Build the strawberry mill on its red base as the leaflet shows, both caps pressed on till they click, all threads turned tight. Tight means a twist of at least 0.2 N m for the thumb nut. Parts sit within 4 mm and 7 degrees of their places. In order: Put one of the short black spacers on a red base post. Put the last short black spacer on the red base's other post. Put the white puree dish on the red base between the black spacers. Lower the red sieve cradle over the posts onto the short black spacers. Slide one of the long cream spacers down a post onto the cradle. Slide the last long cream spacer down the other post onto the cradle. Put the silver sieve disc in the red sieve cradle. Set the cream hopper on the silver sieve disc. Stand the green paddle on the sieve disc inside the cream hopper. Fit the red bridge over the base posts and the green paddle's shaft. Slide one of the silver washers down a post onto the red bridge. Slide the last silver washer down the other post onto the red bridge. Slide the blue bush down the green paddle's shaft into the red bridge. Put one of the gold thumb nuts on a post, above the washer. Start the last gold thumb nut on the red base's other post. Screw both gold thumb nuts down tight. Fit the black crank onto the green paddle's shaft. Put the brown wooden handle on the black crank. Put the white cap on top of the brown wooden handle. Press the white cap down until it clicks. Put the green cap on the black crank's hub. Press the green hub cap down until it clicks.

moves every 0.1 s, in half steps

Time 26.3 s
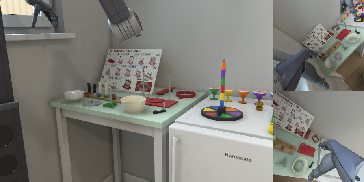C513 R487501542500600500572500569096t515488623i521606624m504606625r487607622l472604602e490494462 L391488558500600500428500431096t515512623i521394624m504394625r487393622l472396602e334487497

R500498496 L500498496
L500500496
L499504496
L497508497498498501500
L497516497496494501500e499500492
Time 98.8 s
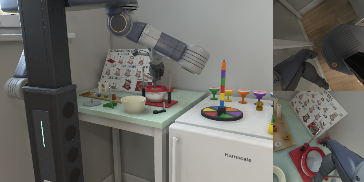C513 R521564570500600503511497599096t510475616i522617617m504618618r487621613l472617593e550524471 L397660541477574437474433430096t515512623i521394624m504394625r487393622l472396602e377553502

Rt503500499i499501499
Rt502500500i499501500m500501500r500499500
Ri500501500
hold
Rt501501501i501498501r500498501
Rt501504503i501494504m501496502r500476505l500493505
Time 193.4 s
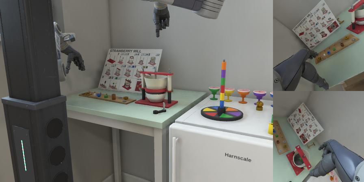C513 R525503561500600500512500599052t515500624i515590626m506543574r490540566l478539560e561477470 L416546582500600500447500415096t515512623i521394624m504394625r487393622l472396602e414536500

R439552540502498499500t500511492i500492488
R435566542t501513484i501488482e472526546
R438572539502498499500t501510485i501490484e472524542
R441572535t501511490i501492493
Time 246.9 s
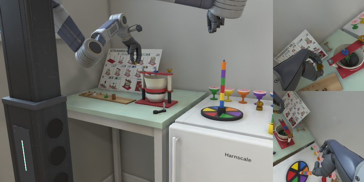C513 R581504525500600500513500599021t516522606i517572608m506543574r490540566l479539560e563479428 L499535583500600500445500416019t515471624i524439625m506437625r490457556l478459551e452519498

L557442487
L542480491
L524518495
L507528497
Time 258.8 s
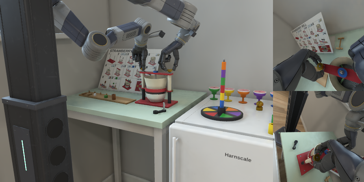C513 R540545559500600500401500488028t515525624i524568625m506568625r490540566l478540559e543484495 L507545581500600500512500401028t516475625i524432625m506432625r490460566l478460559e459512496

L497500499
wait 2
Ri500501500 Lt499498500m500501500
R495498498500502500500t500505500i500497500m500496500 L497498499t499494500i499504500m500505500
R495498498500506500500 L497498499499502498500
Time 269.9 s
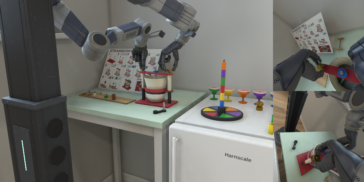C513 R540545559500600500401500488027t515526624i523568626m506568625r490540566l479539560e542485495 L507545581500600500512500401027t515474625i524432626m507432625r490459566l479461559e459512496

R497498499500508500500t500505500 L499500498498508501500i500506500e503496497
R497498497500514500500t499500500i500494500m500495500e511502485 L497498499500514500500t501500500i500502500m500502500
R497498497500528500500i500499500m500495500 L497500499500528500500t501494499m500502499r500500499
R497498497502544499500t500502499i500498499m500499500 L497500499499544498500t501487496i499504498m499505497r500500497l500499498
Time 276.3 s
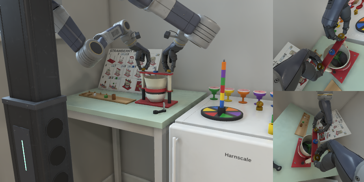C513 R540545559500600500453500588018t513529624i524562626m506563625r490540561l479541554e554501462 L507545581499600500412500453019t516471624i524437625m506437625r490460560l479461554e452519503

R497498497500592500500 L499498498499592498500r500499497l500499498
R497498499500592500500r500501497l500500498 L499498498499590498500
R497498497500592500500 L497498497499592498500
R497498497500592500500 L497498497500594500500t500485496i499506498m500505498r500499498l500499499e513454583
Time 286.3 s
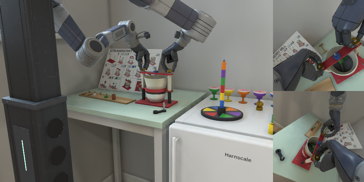C513 R540546559501600500425501566018t513530624i524563625m506563625r490540562l479540556e553496471 L507546581499600499434498425019t515470624i524437625m506437625r490460561l479461555e453518498

R495498498500596500500r500500497l500500498 L497498499501596497500t501485496r500500497l500500498
R495498498500594500500l500500498e491540446 L497498499499596498500i499509498r500500497l500500498e510488565
R496498500500592500500t505518495r500501497l500500498 L499498498499594498500
R496498500500590500500 L499498498499590498500m500507498r500499498l500499498
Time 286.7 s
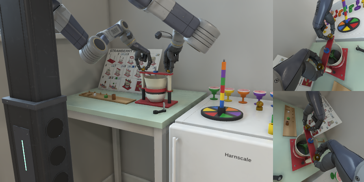C513 R540546559499600499486501599019t513530624i524563625m506563625r490541558l479540553e552504458 L507546581499600499401499487019t515471624i524438625m506437624r491461558l479461553e454516511

R495498498499592498500r500501498l500501498 L497498499499590498500
R496498500499594498500 L497498499499592498500t501483495i498507498m500506498e513456583
R496498500499594498500 L497498499501594497500r499499499l500499499
R496498500499596498500i498490497m500492497r499501499l500501499 L497498499501596497500
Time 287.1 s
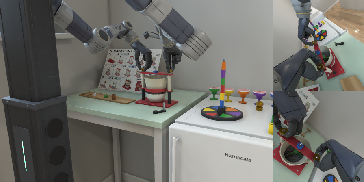C513 R540546559499600500546501589019t514530624i524564625m506563625r490541557l479541552e547510461 L507546581499600500412500547019t515472624i524438625m506438625r490460557l479460552e456508529

R496498500499588498500 L497498499499586498500
R496498500499570498500 L497498499499568498500r500498499l500499499
R496498500498558496500 L499498498499558498500
R496496500498552496500 L498498496502550499500
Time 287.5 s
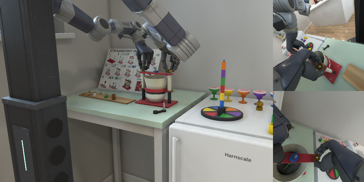C513 R540546559500600500589500546019t514530624i523564626m506563625r490542556l478542551e540513472 L507546581500600499455501589019t516471624i523437626m506437625r490458556l478458551e455494544

R497496499499532498500 L497498497502530499500
hold
hold
R498498501497500499500
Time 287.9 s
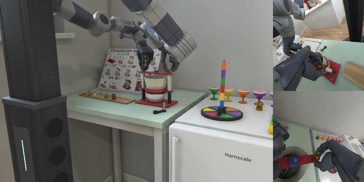C513 R540546559500600501593500537019t514530624i523564626m506563625r490542556l478542551e538512475 L507546581500600499463500593019t516471624i524437626m506437625r490457556l478458551e455489548

hold
hold
R497496499500496500500t503513497i499492498m500494498r500501499 L497498497500496500500t499488497i499507498m500505498
R497496499500490500500t501504499i500497499m500498499r500501500 L497498497500490500500t500496499i500502499m500502499
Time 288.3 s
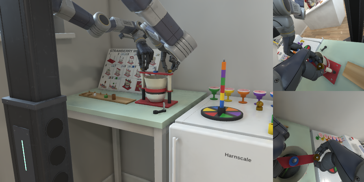C513 R540546559500600500592500538019t514530624i523564626m506563625r490542556l478542551e538512476 L507546581500600499461500592019t516471624i524437626m506437625r490457556l478458551e455490548

R497498499500476500500t500499500i500501500m500501500r500499500e515496483 L497498497500476500500t500501500i500499500m500499500
R497498499500458500500t500498500i500502500m500502500r500499500 L498498496500460500500t500502500i500498500m500498500
R497498499500438500500t500497500i500503500m500503500 L498498496500438500500t500503500i499497500m500497500e505556444
R497498499500422500500t500497500i500503500m500503500 L497498497500422500500i500497500m500497500
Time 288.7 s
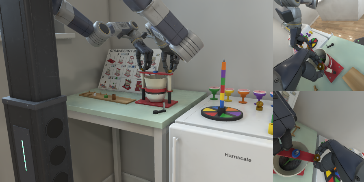C513 R540546560500600499571500571025t514526625i524567626m506566625r490542556l478542551e542512468 L507545581500600499429501571026t515474624i523434626m506434625r490457556l478458551e456500539

R498498496500410500500e533488443 L495500498500412500500t501502500i500498500
R498500496500404500500r500499502l500499502 L497498497500406500500t501501500i500498500r500500501l500500501
R499500498500404500500t501500500r500499506l500499503 L497498499501404502500t500499500m500499500r500500503l500502504
R499500498501408502500l501497504 L497498499501406502500t499499500r500501503l501503504e493536421
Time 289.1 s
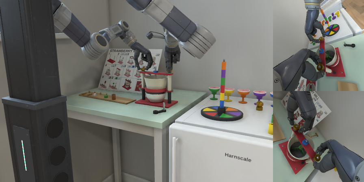C513 R539546559501600499507501600028t514525625i524568626m506568626r490541560l478540554e549508458 L507545581500600500400500507028t516475624i523431626m506432625r490458558l478459553e454513520

R500498500501410502500l501499505 L497500499500410500500r500502506l500501504
R500498500500410500500r500500502 L497500499500410500500t499500500r500501504l501500502
R497498499500408500500r500500502l500500503 L498498501500408500500r500500504e495512435
R497498499500404500500r500500502 L498498501500406500500r500500502l500500502
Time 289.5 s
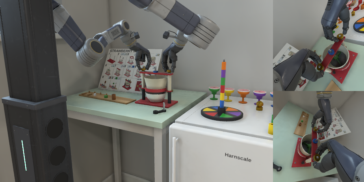C513 R540546559501600499441501581028t515525625i524568626m506568626r490541563l479539558e553501462 L507545581500600499420500440028t515475624i523431626m506432625r490459563l479460556e452518504

R497498499501400502500r500500502l500500502 L497500499499402503500r500500502l500500502
R496498500501400502500r500500502 L497500499499400503500i500501500r500500502
R496498502500402500500 L499498498500404500500l500500502
R496500502500410500500 L499498498500410500500r500501501
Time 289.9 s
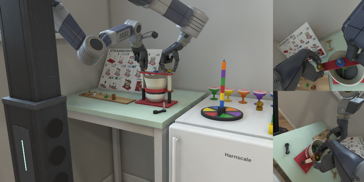C513 R540546560500600500402500519028t515525625i524568626m506568626r490541566l478539560e550492482 L507546581501600499481499402028t515475624i523432626m506432625r490459565l478460558e455516495

R496498500500420500500 L497498499501418502500r500501501
R497498497500448500500 L497496499501448502500l501501501
Le515484505
hold
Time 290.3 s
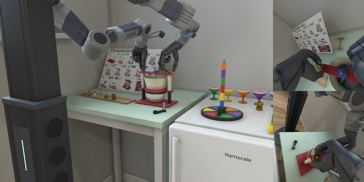C513 R540546560499600500401499488028t515525625i524568626m506568626r490541566l478539560e542485496 L507545581500600499512499401028t515475624i523432626m506432625r490460566l479461560e459511495

L498498496500500500500
hold
Rt500504500i500495500m500496500 Lt500497500i500504500m500503500
R497498497499502498500t500506500i500494500m500494500 L496500502500502500500t500495500i500506500m500505500
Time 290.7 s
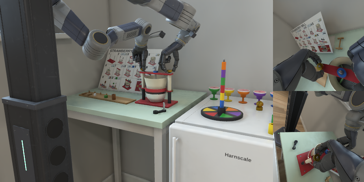C513 R540546560500600500401500488024t515526625i524566626m506566626r490541566l478539560e542485496 L507545581500600500512500401025t515473624i523434626m506433625r490460566l479461560e460511495

R497496497501504497500t500506500i500493500 L496500502500504500500i500506500m500505500
R496496495501508497500t500500499i500498500 L496500500500508500500t500501500i500502500m500505500
R496498495500514500500t501507498i499495498m500497498l501500499 L497500497500514500500t500494499i500503499m500502499
R497498497500526500500t502515496i499493497m500494497r500500497l501500497e520508475 L497500497500526500500t501487497i499506498m500504498r500500497l500500498
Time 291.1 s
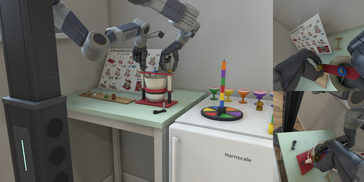C513 R540546559501600500400501497021t515527624i524563626m506563625r490541566l479539559e544487493 L507545581500600499503500400021t515472625i524437626m506436626r490460566l479461560e459511495

R497498497500540500500t502520494i499491497m500492496 L497500497500540500500t501481495i499509497m499506497l501500497
R498498496502562499500r500500497l501500497 L497500497500564500500r500500497
R497498499502582499500r500500497l501500498 L497500499499588498500t501482494i499510497m500508497r500500497l501499497
R497496499502592499500t504517495m500491497l500500498e527542409 L496500500499600498500i498510497r500500497
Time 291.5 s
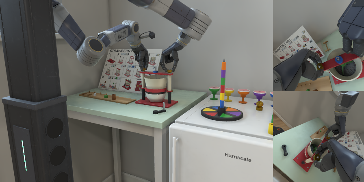C513 R540546559501600500412501547019t513529624i524563625m506564625r490540561l479539556e551494478 L507546581500600499450499413019t516470624i524437626m506437625r490460562l479461556e454517495

R497498499502594499500r500500497l500500498 L496500500500602500500r500500497l500500498
R497498499500592500500 L497500499500602500500r500500497l500500498e502498558
R497498497501592502500t505517495i498491497m499491496r500501497l500501498e495538440 L497500499499602498500
R497498497502592499500e480548456 L497498499499600498500t500483495r500499497l500499498
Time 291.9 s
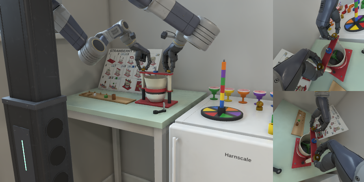C513 R540546559500600500464500593019t514530624i524563625m506564625r490541558l479540553e553502461 L507546581499600500404499472019t516471624i524437626m506437625r491460559l479460553e453517507

R497498497502592499500 L497498499499598498500
R497498499502592499500r500501498l500501498 L497498499499600498500
R497498499499594498500 L497498499499604498500r499499499l500499499
R497496499499578498500 L497498499499584498500
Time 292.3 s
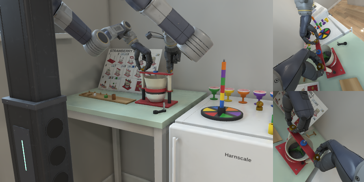C513 R540546559500600500531500595019t515530624i524563625m506564625r490542556l478541551e547511458 L507546581500600500411500545019t516471624i524437626m506437625r490459557l478459552e455510526

R497496499501542497500i498490497r499501499l500501499 L496498500500542500500
L497498499500512500500r500498499l500499499
Le507488506
hold
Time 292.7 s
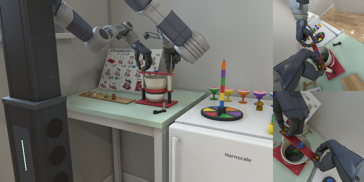C513 R540546559501600501542499591019t515530624i524563626m506563625r490542556l478542551e545513460 L507546581501600500417501555019t516471624i524437626m506437625r490457556l478458551e455506531

hold
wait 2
Lt499482495m500507498
R497494499
hold
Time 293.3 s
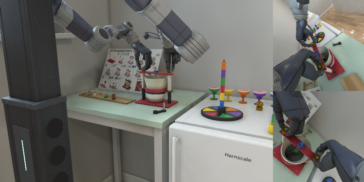C513 R540546559501600500542499591019t515530624i524563626m506563625r490542556l478542551e545513460 L507546581500600500416500555019t516471624i524437626m507437625r490457556l478458551e456506531

R497494499500500500500
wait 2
R497494499500496500500t502509497i499494498m500495498 L497498499500496500500t499490497i499505498m500504498
R497494499500490500500t500501500i500499500m500499500 L497498499500490500500t500499500i500501500m500501500
R497494499500476500500t500499500i500501500m500501500 L497498499500476500500t500501500i500499500m500499500
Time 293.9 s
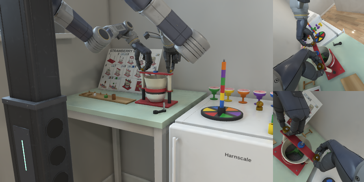C513 R540546559501600500538500592020t515528624i525563626m506564625r490542556l478542551e545512460 L507546581500600500415500552020t516472625i524437626m507437625r490457556l478458551e456507530

R497496497500458500500t500498500i500503500m500503500e521480489 L497498499500458500500t500502500i500497500m500497500
R497498497498436501500t500498500i500504500m500504500 L497500497501434502500t500503500i500496500m500496500
R497500497498418501500 L497500497501412502500t500503500
R499500498500412500500i500503500r500500501l500500501 L497500497500404500500i500497500m500498500e492534419
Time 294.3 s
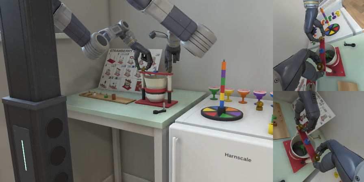C513 R540545559501600499493501600027t515526624i525568626m506568625r490542556l478542551e551507457 L507546581500600500400500506028t516475625i524433626m507432626r490457556l478458551e454514518

R499498498500410500500i499501500r500500503l500498504 L497500499500404500500t500500499r500501502l500501501
R497498499500406500500r500499503l501497504 L497500499500400500500t500499500i500499500r500502506l501502505
R496500500500402500500r500498507l501499503 L497500499500396500500r500501505l501503505e496506432
R494500500500402500500r500500504l501498503 L497498499500394500500t499500500i500501500r500503504l501502505
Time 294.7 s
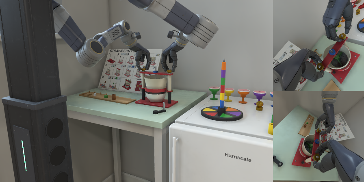C513 R540545559501600499436501577028t515526625i524569626m506568626r490542559l478540554e553499467 L507546581500600500418500443029t516475624i524431626m507432626r490459560l478460554e452518501

R496498500500404500500r500500504l501499503 L499498498501396502500t499500500r500502503l500501504
R496498500500406500500r500500502l501499503 L499500498501400502500r500501503l500500503
R498498501498410501500r500500502 L499498498501404502500r500500502
R497498499498424501500r500500502l500500502 L497498499501416502500r500500502
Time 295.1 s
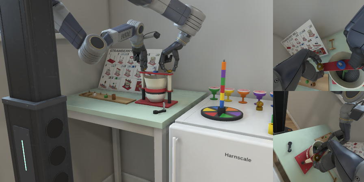C513 R540545559501600500400501507028t515526625i524569626m506568626r490541564l479539558e546489489 L507546581500600500491500400028t515475625i524432626m507432626r490461564l478461559e457513494

R495498498500458500500 L498496501501452502500r500499502
Rr500499501 L497498499500486500500l500500501
hold
L498498496
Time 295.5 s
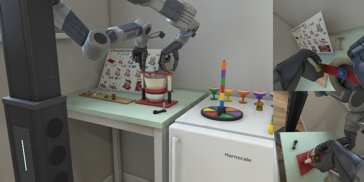C513 R540545559500600500401500488028t515525625i524569626m506568626r490540566l478539559e542485495 L507546581500600500512500401028t515475625i524432626m507432626r490460566l478461560e459511495

hold
hold
R497500499
hold
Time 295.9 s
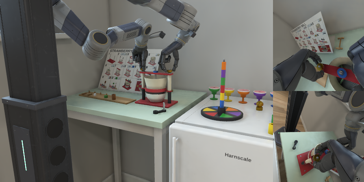C513 R540545559500600500401500488028t515525625i524569626m506568626r490540566l478539559e542485495 L507546581500600500512500401028t515475625i524432626m507432626r490460566l478461560e460511495

R497500497
hold
hold
Rt500502500i500497500m500498500 L497498499500502500500t500497500i500503500m500503500
R495498498500504500500t500506500i500493500m500495500 L495500498500504500500t500494500i500507500m500506500
